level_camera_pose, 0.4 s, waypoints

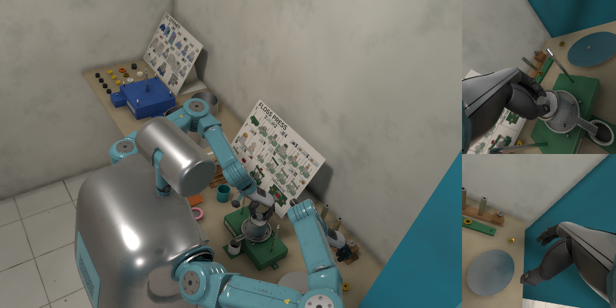R 366 986 658, 0 100 -2, 100 0 5, 80, tips 15 -1 124, 24 94 125, 7 94 125. L 211 1120 897, -1 100 1, -100 -1 -5, 17, tips 16 -30 124, 24 -62 125, 6 -62 125. Base. Camera 1264, 7 68 73, 100 -10 0
R592747415500600498600500505080t500500500i500500500m500500500 L553780474499600501400499495017t500500500i500500500m500500500 B500500500

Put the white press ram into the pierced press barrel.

R592747415500600498600500505052t500514500i500484500m500484500 L553780474499600501400499495019t500501500i500499500m500499500
